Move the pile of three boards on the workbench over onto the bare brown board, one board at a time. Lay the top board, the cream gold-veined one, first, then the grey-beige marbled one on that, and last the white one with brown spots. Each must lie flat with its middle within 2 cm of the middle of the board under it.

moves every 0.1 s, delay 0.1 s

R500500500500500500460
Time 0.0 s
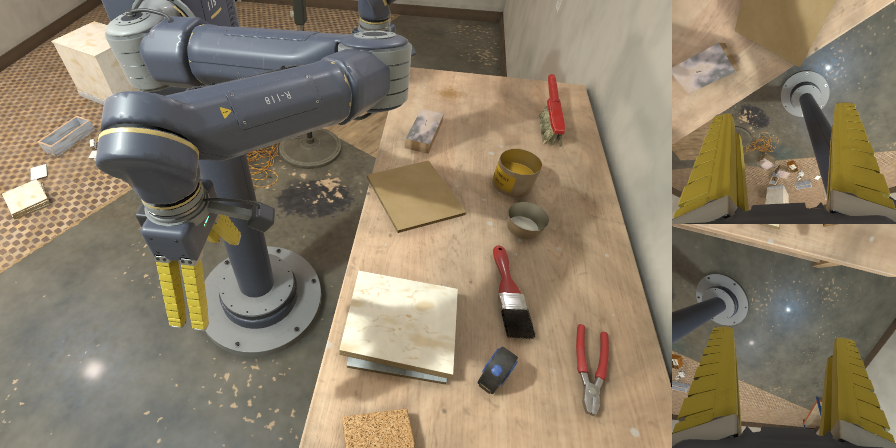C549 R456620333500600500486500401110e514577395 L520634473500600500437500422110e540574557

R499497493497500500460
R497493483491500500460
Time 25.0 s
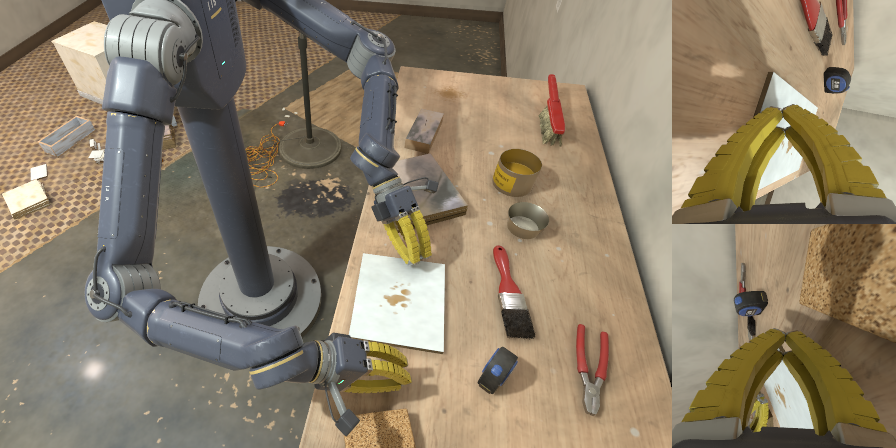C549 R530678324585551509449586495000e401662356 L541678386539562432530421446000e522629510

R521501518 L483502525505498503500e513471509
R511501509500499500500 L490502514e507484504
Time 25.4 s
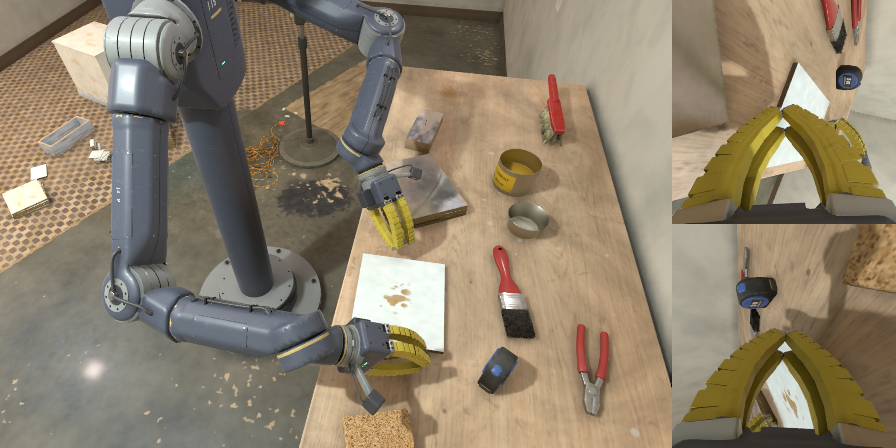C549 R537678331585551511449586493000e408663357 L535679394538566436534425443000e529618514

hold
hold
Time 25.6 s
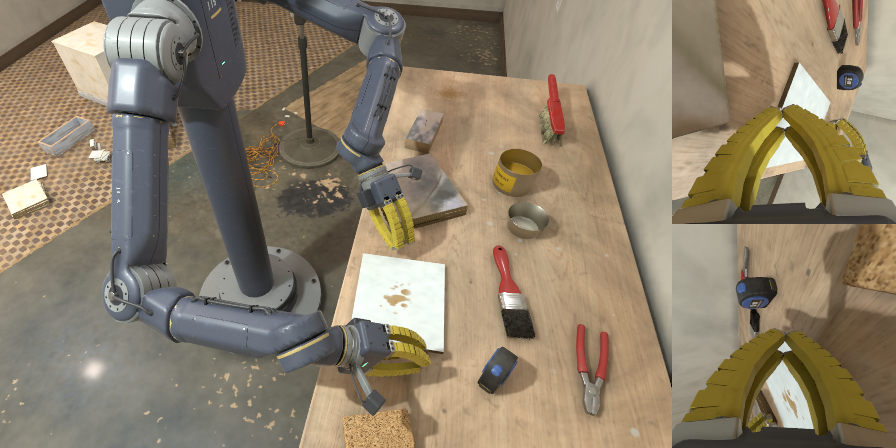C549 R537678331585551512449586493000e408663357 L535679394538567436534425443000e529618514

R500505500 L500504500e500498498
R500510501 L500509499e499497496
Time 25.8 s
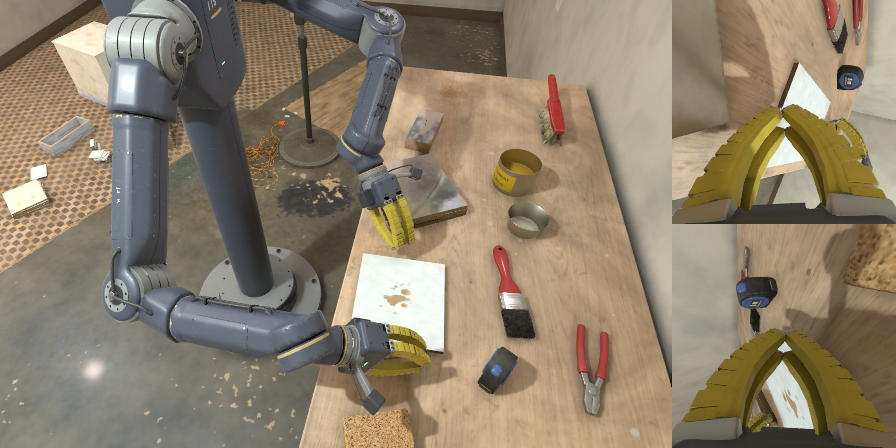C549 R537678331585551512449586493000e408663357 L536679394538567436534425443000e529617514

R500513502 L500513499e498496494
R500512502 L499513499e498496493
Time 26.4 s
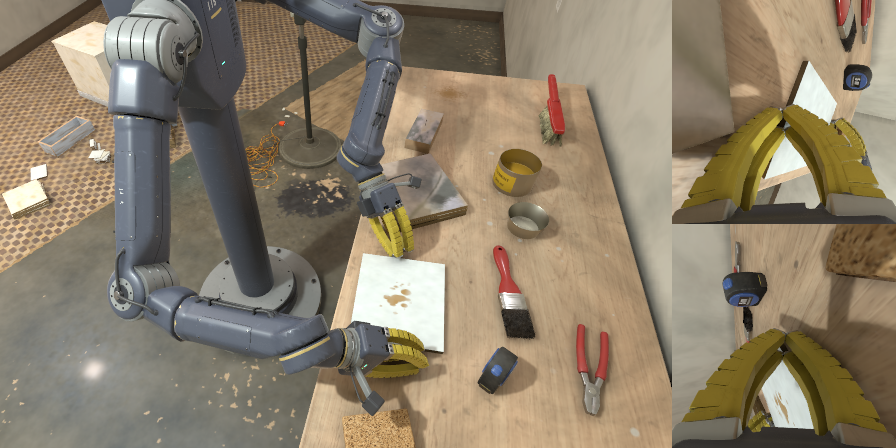C549 R537683332585551512449586493000e409666359 L535684393538567436534425443000e528616511

hold
hold
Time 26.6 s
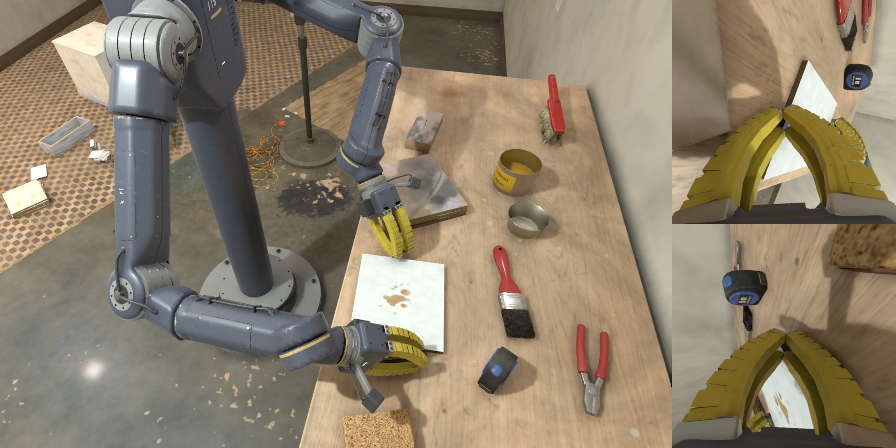C549 R537683333585551511449586493000e408666360 L535684392538567436534426442000e527615510

hold
hold
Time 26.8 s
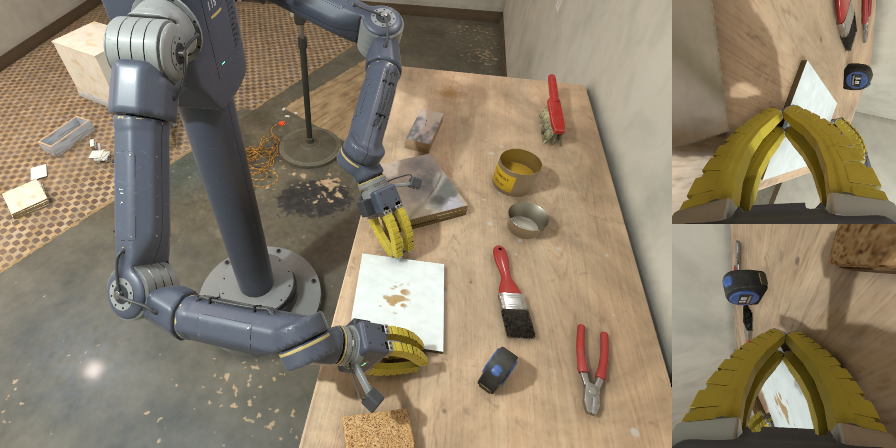C549 R537683333585551511449586493000e408666360 L535684392538567436534426442000e527615510

R500496504 L499497497
R500492504 L499493497
R500490503 L500489497
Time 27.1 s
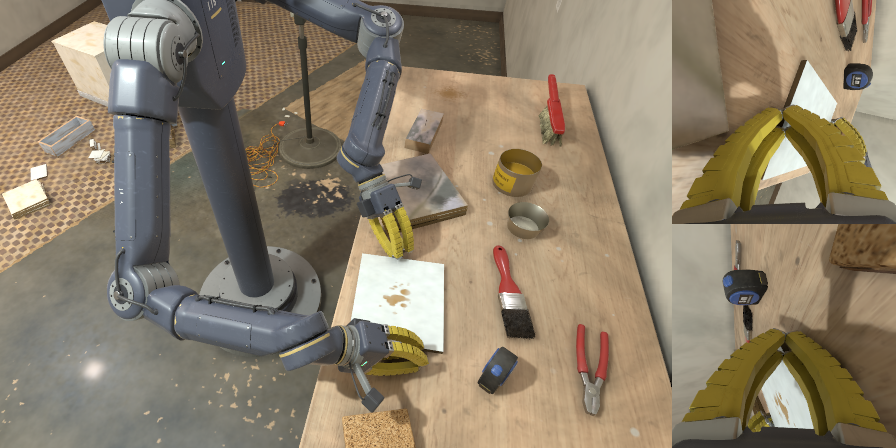C549 R537683333585551511449586493000e408666359 L535683392538567436534426442000e527615510

R500491503 L500490497
R500494503 L500493497
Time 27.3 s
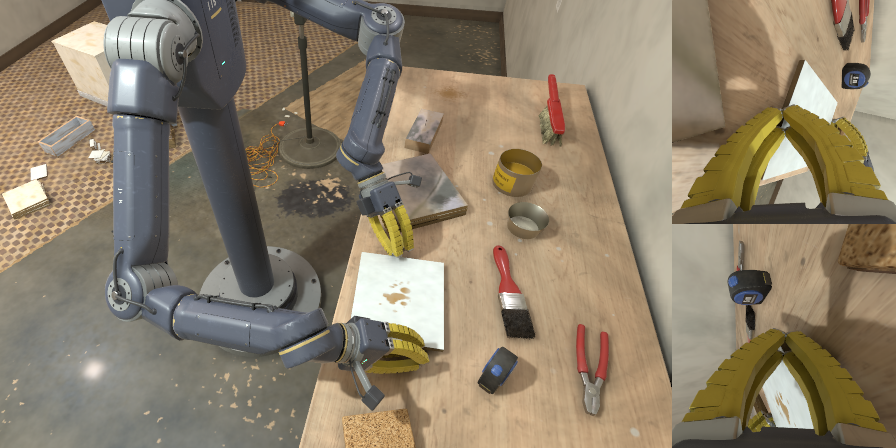C549 R537681333585551511449586493000e408665359 L535682392538567436533426442000e528614510

R500497503
hold
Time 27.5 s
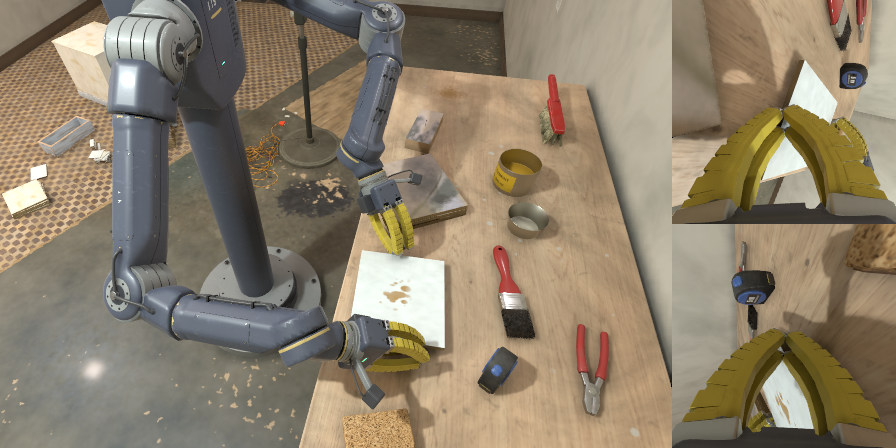C549 R537680333585551511449586493000e408665358 L535680392538567436533426442000e528613510

hold
R500491504 L501490498
R500482506 L503481500
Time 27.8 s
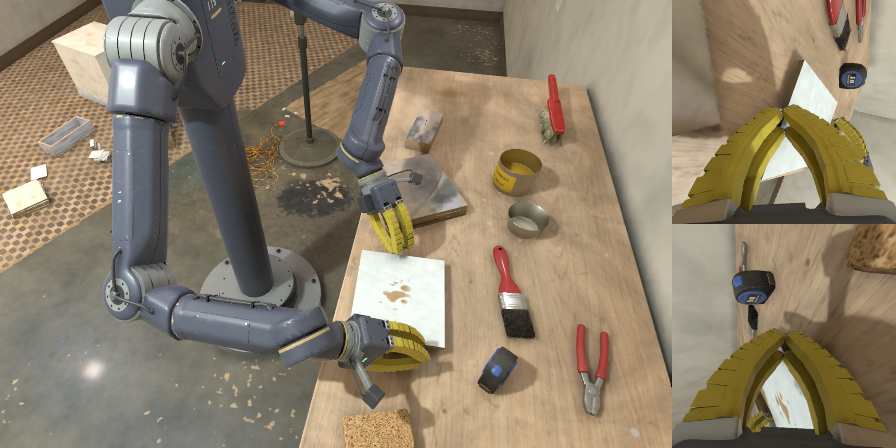C549 R537680333585551511449586493000e408665358 L535680392538567436533426442000e528612510

R500474513501503500500e498495496 L510473508499502500500
R501474523501506500500e497501501 L517473518499504500500
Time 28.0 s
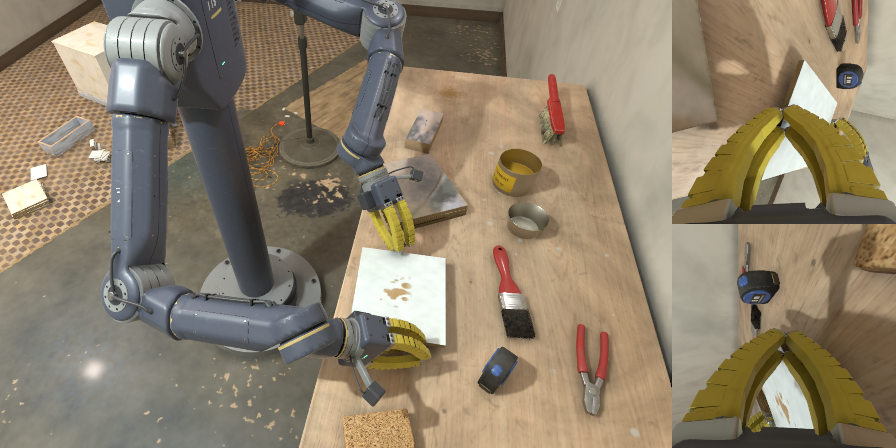C549 R537676334585551511449586493000e407663357 L536677392538567436534426442000e529610511

R501481535501509500500e497511510 L526480529499506500500
R499490543501510500500e499521520 L531490535499508501500
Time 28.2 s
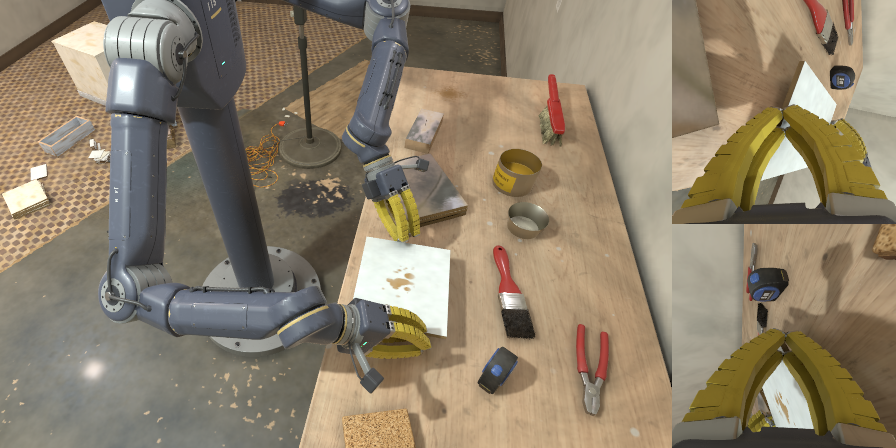C549 R537671337585552507449586495000e407663357 L539671396536567435532426441000e532605516

R498497549501512500500e503530530 L534497539499509501500
R497499552501513500500e508535537 L534498539499510500500
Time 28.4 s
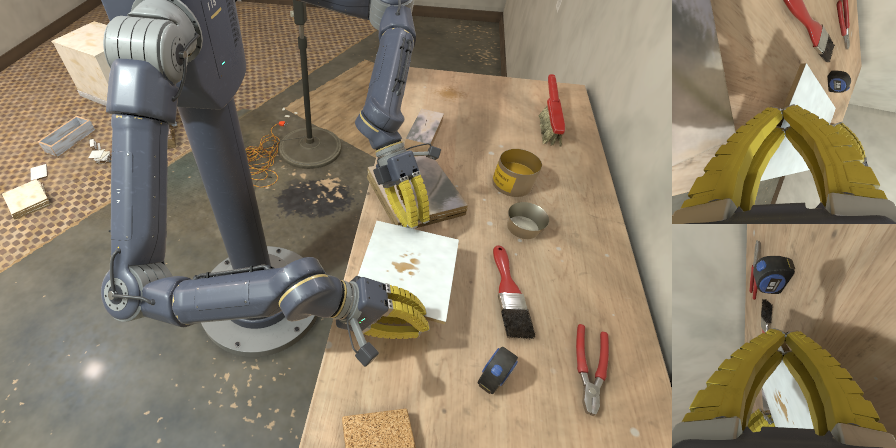C549 R537669343586552503448586498000e406667360 L543670402534567434530426440000e535603524

R496499553501513499500e512537544 L531499538499510500500
R496499555501512499500e516537550 L529499538499510500500
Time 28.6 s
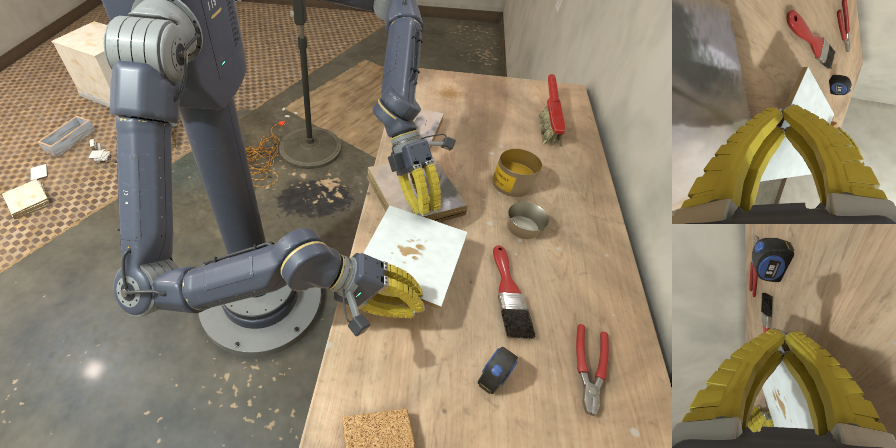C549 R536669355585552493448585503000e408674367 L552669412528567431525426437000e538600534

R495499556501512499500 L527499537500509501500
R494499554501512500500 L523499534500509501500
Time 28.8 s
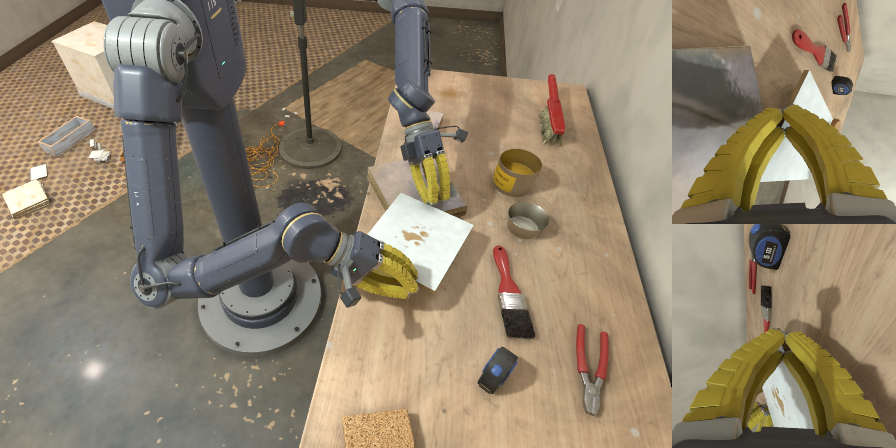C549 R535669362585552487449586506000e410681377 L557669418524567430521426436000e540596541

R495498543502510499500 L517498524499507501500e501466506
R497498532502507499500 L510499517499505501500e499468496
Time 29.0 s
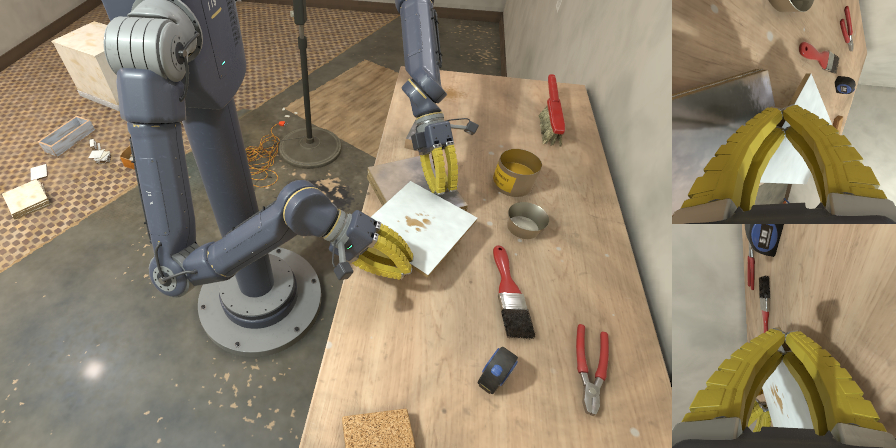C549 R534669375583552478450586512000e414688389 L563669428518568429516426434000e541590546

R497500525501505500500 L507499511500504500500e497471491
R498500524501504500500 L508499510500503499500e500491503
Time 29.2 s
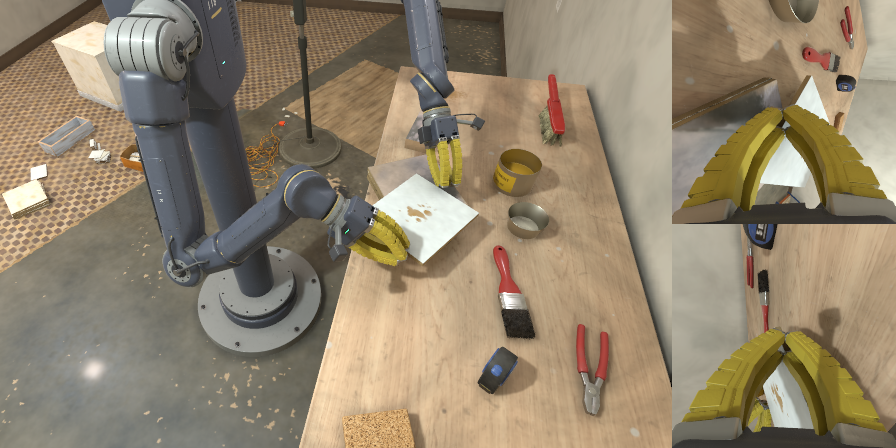C549 R533669382582551473451586515000e417692397 L566669432515567427514426434000e540583546

R498499527501505499500 L509499512499503500500e503519524
R496499537501507499500 L510500519499505501500e504545544
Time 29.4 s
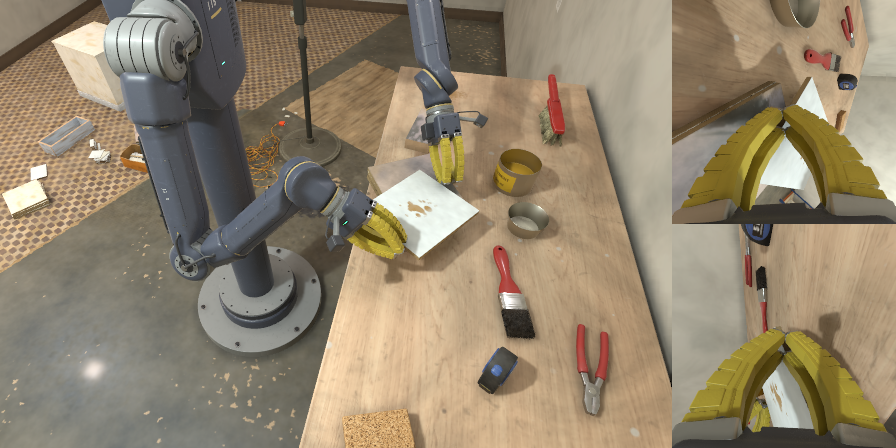C549 R532669386580552471451586517000e418694402 L568669434515567427511426434000e540580546

R493499549501510500500 L512499526499508501500
R492499555501511500500e512512572 L512499529499509501500
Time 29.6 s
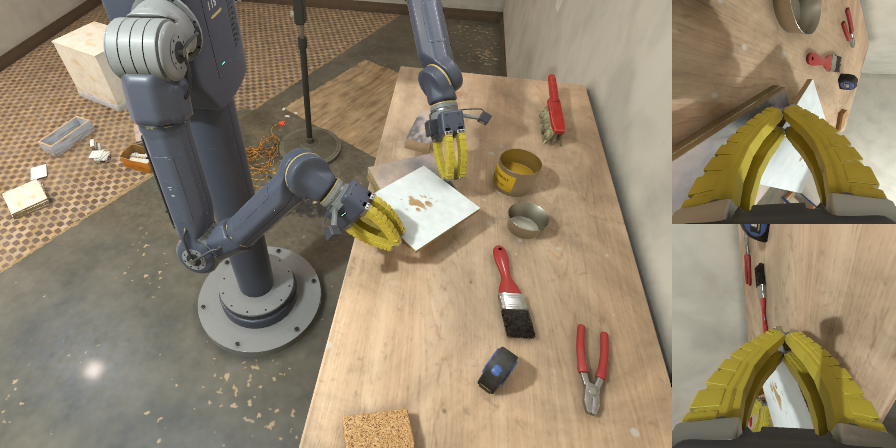C549 R531669392579551467452586519000e420696411 L570669438512567427510426434000e541588554

R492500554501511499500e507507568 L510500527499509501500
R493502548501509499500e501503558 L507503523499507501500
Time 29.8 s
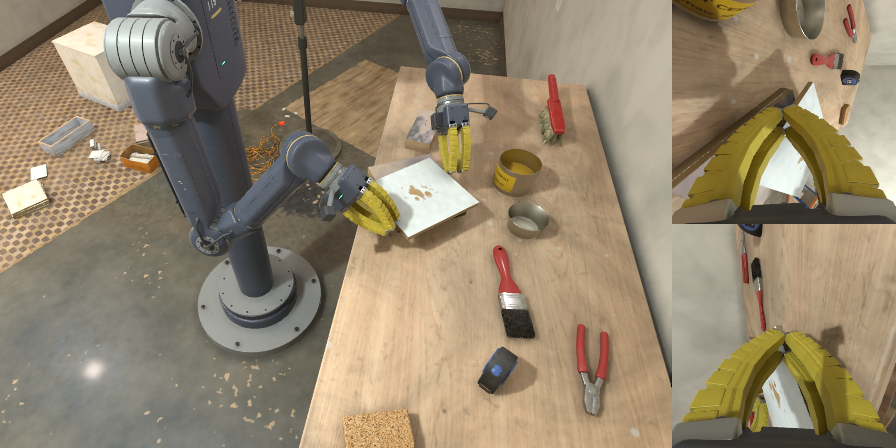C549 R529669403576552461453585523000e423699426 L573669445507567426506426433000e541597563

R494505541501508499500e496501547 L505506519499506501500
R496509530500505500500e492500529 L503510513500504501500
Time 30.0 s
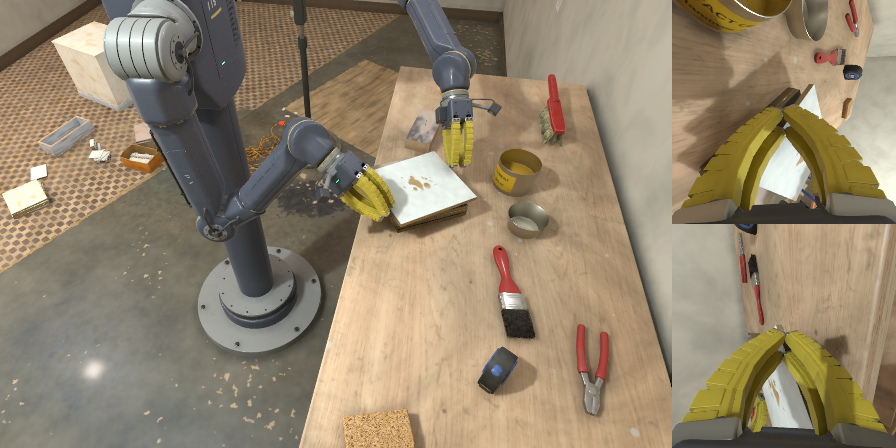C549 R527669413573552456456586526000e423700438 L575669450503567426502426433000e540601568

R498513519500503500500e489500514 L500512507500503500500
R500513509e490500503 L498513502
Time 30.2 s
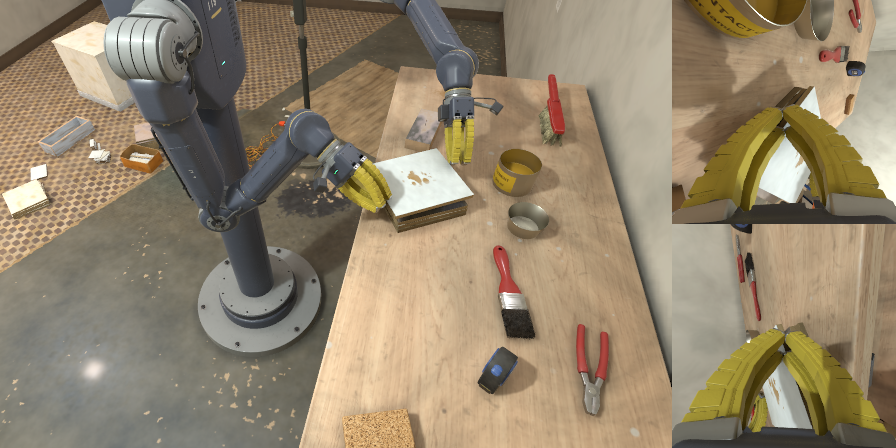C549 R526671419571552452457586528000e421700444 L576671453501567426500426433000e539605570

R501510504501501499500e492500498 L498511500
R501506502
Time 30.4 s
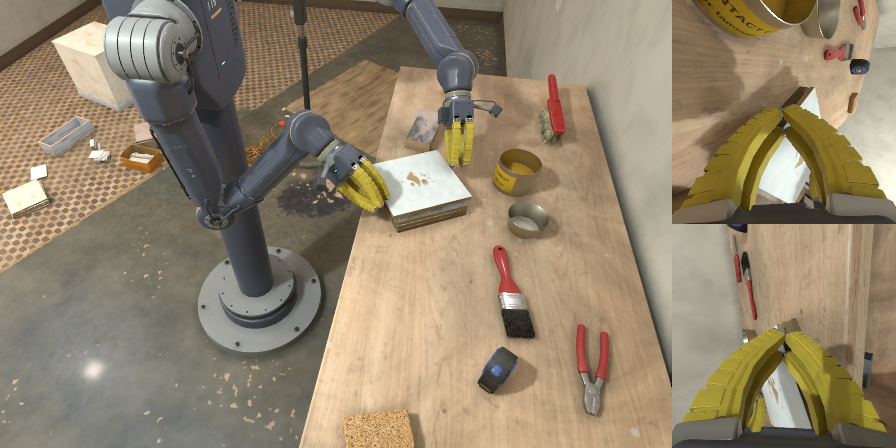C549 R526674421571552451457586528000e419700445 L576674454500567426499426433000e539607571

hold
hold
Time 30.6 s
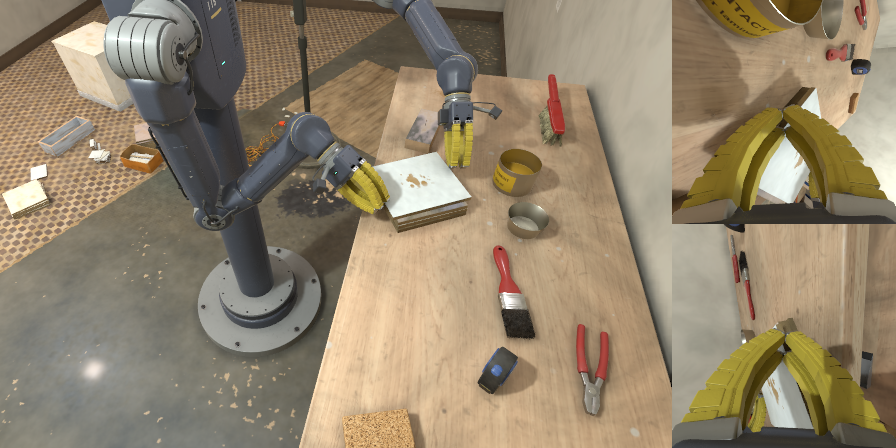C549 R525675421570551451457586529000e418700445 L577675454500567426499426433000e539608571

R497499500 L502502500
R493497498 L506500502
